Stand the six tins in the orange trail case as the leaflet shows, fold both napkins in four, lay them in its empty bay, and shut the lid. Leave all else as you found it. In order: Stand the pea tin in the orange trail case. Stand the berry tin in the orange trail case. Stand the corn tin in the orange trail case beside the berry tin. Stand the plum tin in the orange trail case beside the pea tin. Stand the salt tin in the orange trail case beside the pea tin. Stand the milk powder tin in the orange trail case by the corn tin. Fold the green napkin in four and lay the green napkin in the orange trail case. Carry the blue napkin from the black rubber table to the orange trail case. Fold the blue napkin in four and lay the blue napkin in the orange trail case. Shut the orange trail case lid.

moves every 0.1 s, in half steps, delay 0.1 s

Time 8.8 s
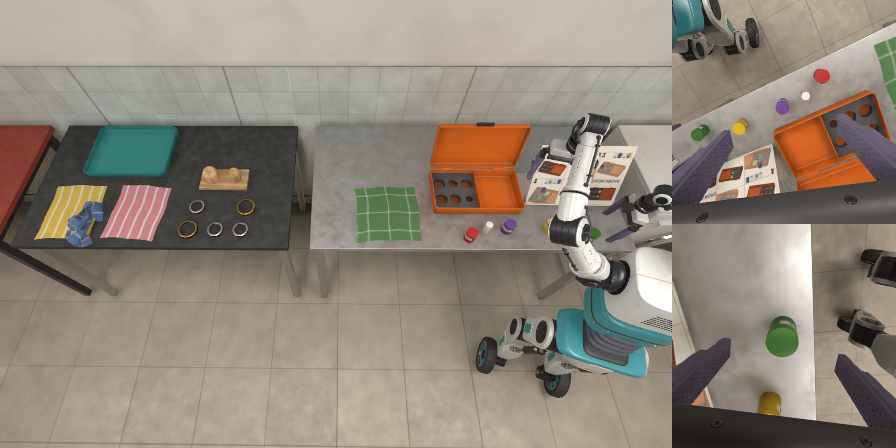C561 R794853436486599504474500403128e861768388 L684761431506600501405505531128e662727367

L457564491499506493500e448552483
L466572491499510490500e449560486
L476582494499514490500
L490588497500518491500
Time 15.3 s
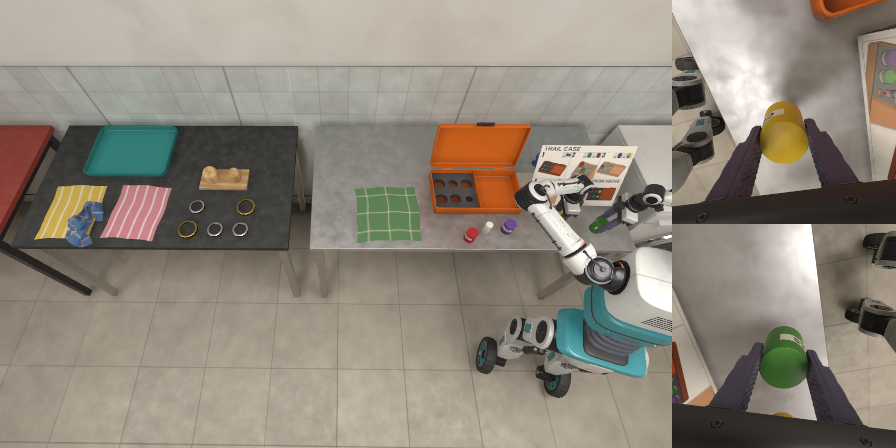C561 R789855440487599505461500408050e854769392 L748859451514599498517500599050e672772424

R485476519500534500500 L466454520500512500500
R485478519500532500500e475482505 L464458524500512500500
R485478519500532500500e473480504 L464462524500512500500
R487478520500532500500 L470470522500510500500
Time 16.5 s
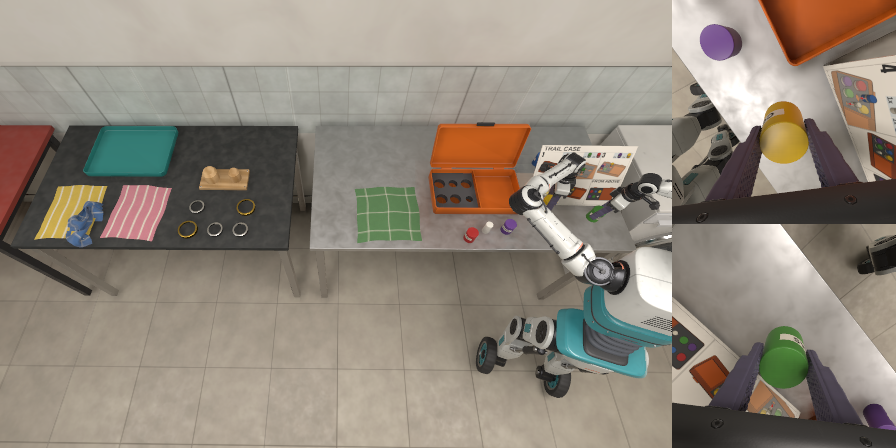C561 R783845449491599511422500438051e844763393 L733842460513599495534500594050e665769418

B495500508
B486500520
B475499534
R496496495 L496498495 B466499548
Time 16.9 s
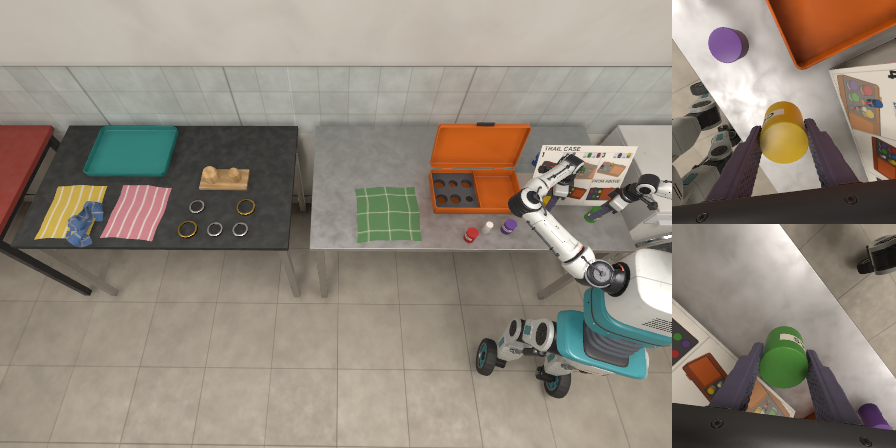C561 R779846447491599510424500436051e842763393 L729842457513599495531501595050e662768413

B459498558
R497498498 L497498498 B453497566
R498500499 L498498499 B450497570
B449497572
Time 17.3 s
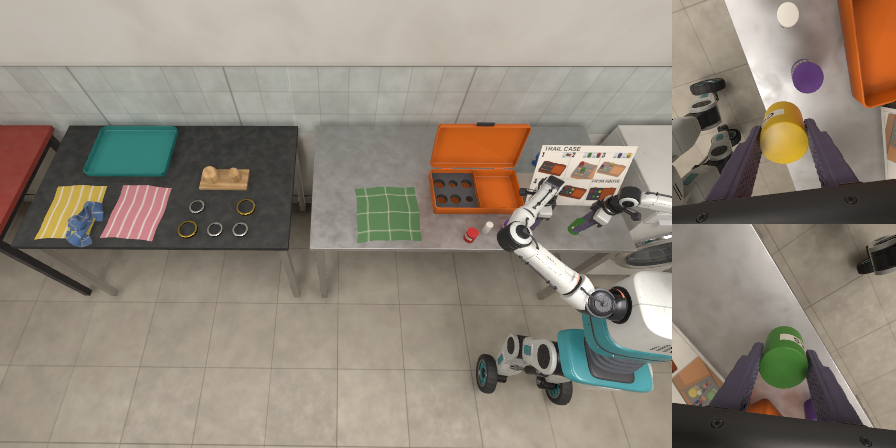C561 R754846430489599509436500424051e825763388 L703842432514599498514500599050e644769377

B451497570
B454497565
B460497557
B467498547
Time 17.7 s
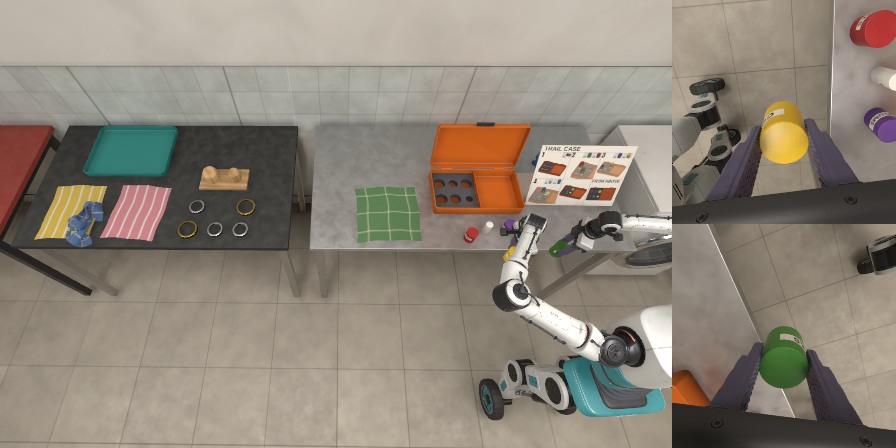C561 R728845404488599507453500412051e806763378 L678842395515599501493500600050e632769328

R502500503 B476499535
L502502503 B486500521
B497500509
R502502503 L503502505 B507500509
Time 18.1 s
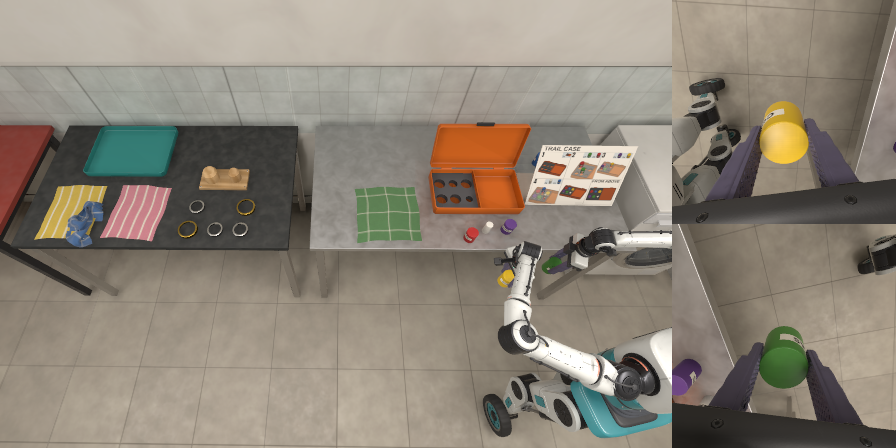C561 R717845388487599506463501407051e798763371 L668842373514599503482500598050e630769302

B518500520
L498500501 B529501536
L496500500 B539502549
R496502500 L496502500 B546503559
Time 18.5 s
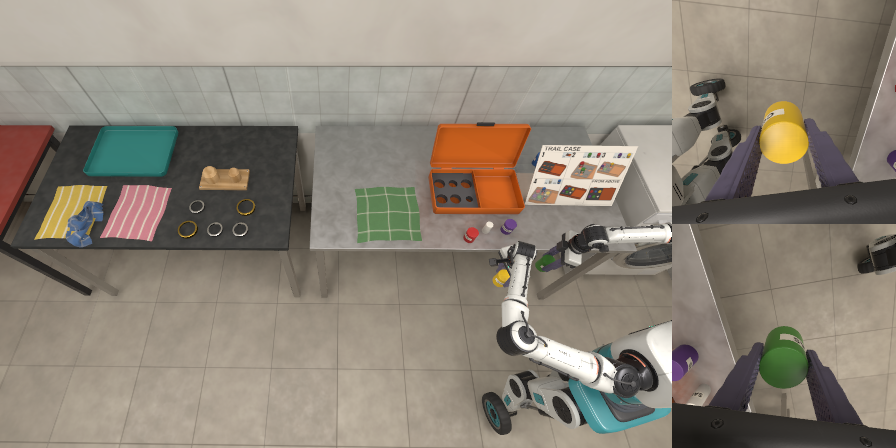C561 R709845392486599505469500405051e791763380 L661842374513599503476500597050e627769302

B552503566
B556503571
B558504573
B557504572
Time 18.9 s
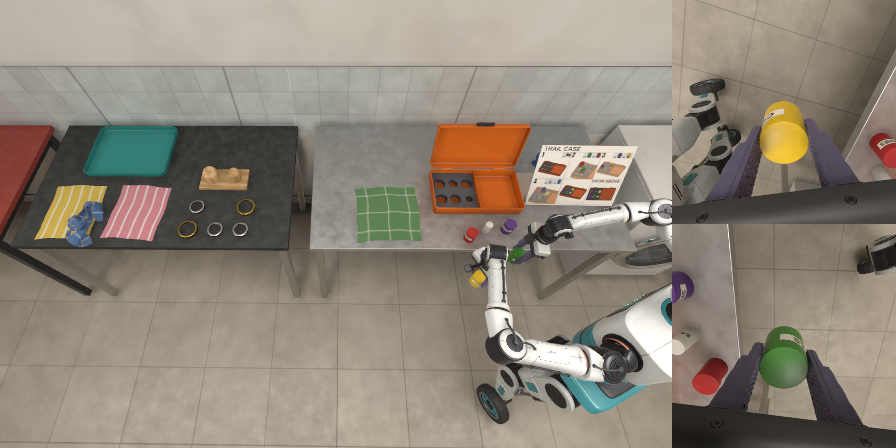C561 R680845401486599502489500401051e763763405 L637842374513599506457500590050e618769296

L498500499 B554504569
L500498498 B550503563
B543502555
B535502544
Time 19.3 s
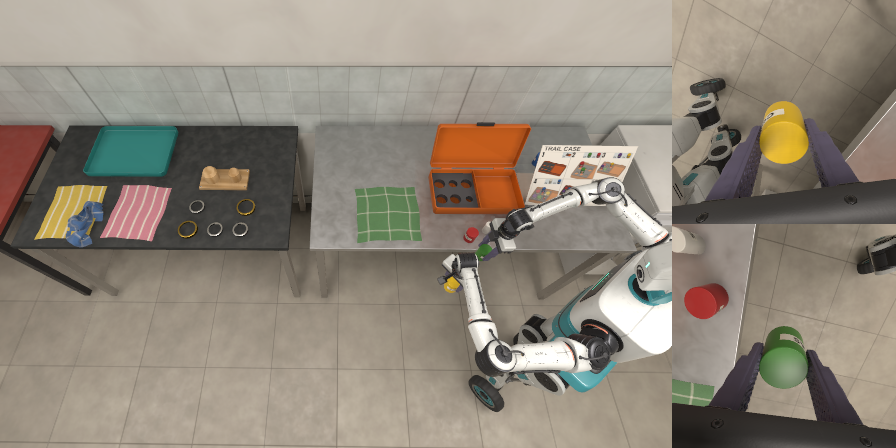C561 R648846404486599499510500400051e728763425 L611842368512599509439500579050e610769288

L502498500 B525501532
R502498500 B514500518
L504498500500500502500 B506500504
R504496502 L504498502 B510500489
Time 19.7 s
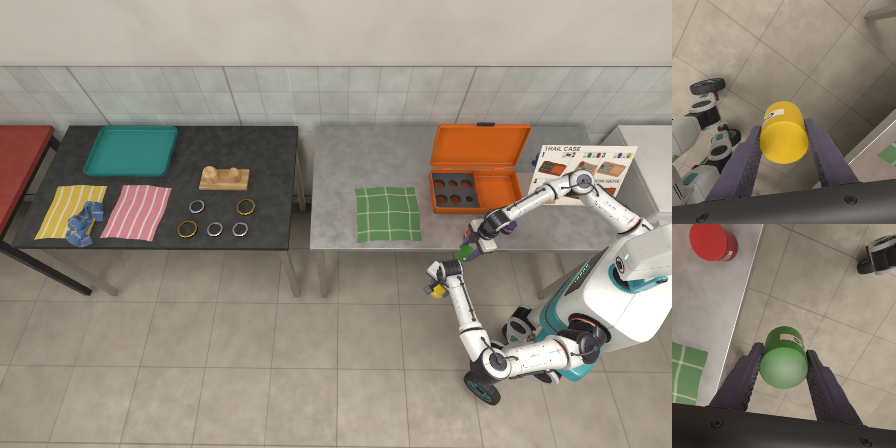C561 R632846403487599497520500402051e710763432 L599842364511599510431501573050e606769284

B522499475
R498502506 B536499462
L498504506 B547498450
L500500504 B555497441
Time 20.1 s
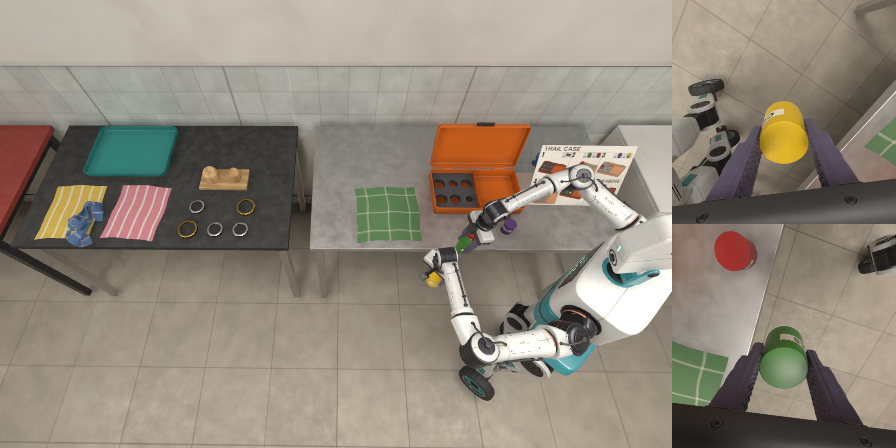C561 R632845416486599499513501401050e711763440 L596842379510599509436499577050e597769299

R502500502 B560497436
B562496434
B560496434
R502500500500502500500 B555497439
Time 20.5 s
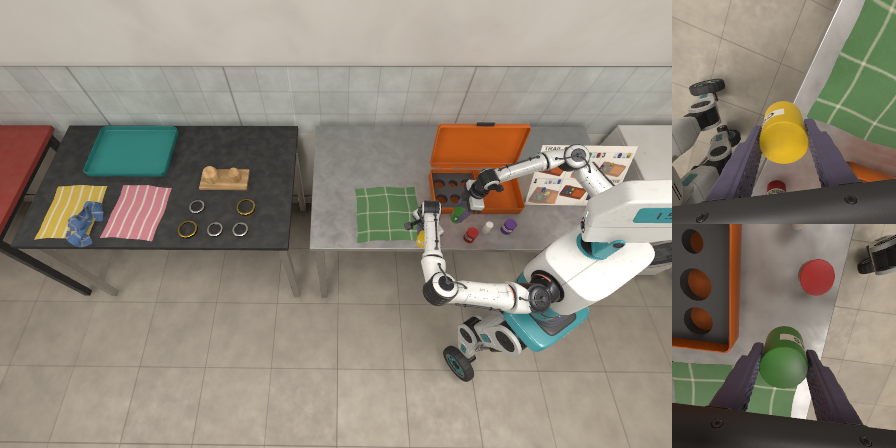C561 R633845454486599501494500400050e716763462 L592842425512599507452500588050e577768346

B548498447
B539498457
R499498498 B528499469
B515499484
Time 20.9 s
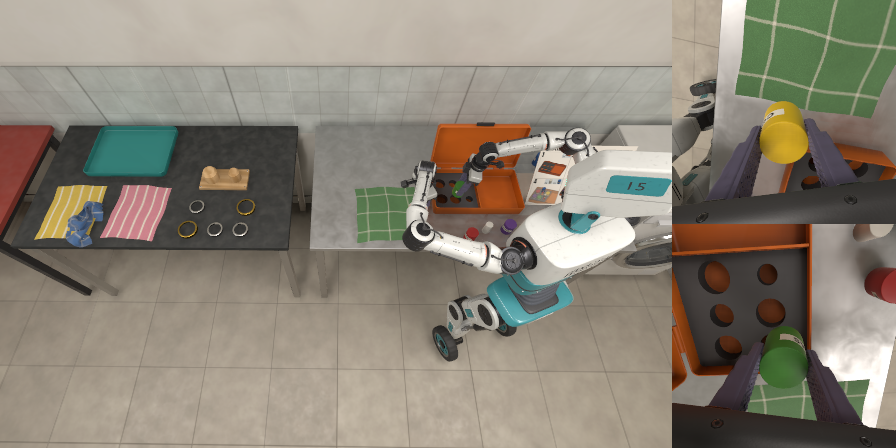C561 R641846485486599503477500403050e724763480 L595842464513599504467500595050e568768388

R498496495502498499500 L499498494
hold
hold
hold
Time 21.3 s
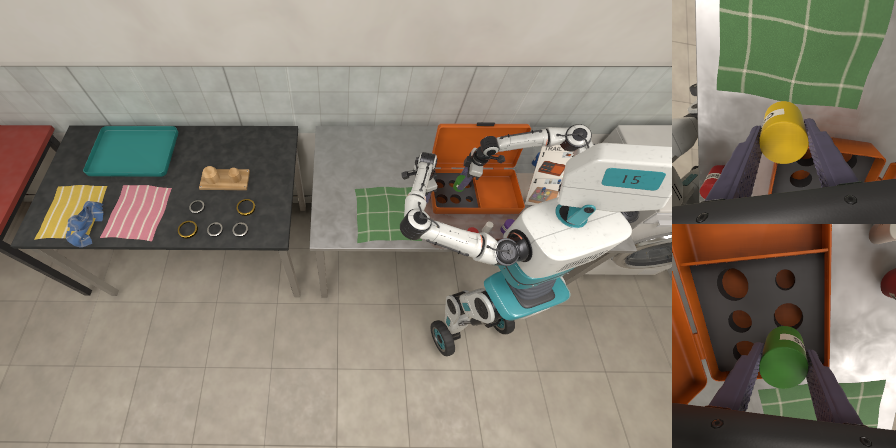C561 R643845490487599504475500403051e725763483 L596842470513599504470500595050e567769395

hold
hold
hold
R504520498
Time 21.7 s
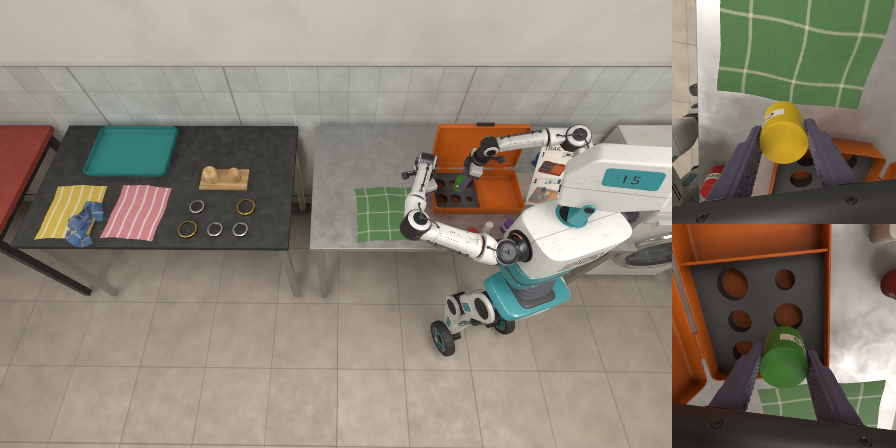C561 R643845490487599504475500403051e725763483 L596842470513599504470500595050e567769395

R507544497
R510568493
R513580494e500534509
R509570496e498528505
